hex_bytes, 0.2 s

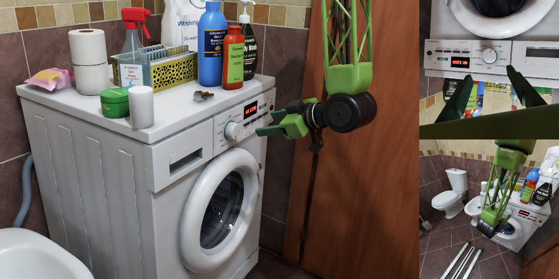R 158 378 923, -63 41 66, -59 30 -75, 70. Camera 1188, 0 42 91, 100 -1 0

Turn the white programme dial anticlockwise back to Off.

8B880B9D07EF66C7E653B
